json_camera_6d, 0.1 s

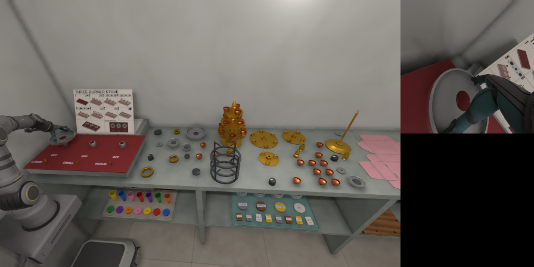R -882 26 1135, 8 81 58, -1 -58 81, 81, tips 15 -15 102, 20 107 94, 3 107 97. Base. Camera 1678, -4 -79 -61
{"arm": {"position": [-0.882, 0.026, 1.135], "rotation": [-0.997, 0.069, 0.037, -0.010, -0.582, 0.813], "gripper": 0.081, "thumb": [0.015, -0.015, 0.102], "index": [0.020, 0.107, 0.094], "middle": [0.003, 0.107, 0.097]}, "base": [0.000, 0.000, 0.000]}

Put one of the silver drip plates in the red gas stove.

{"arm": {"position": [-0.893, 0.038, 1.143], "rotation": [-0.995, 0.094, 0.019, -0.039, -0.583, 0.812], "gripper": 0.081, "thumb": [0.016, -0.027, 0.095], "index": [0.021, 0.113, 0.089], "middle": [0.003, 0.112, 0.094]}, "base": [0.000, 0.000, 0.000]}
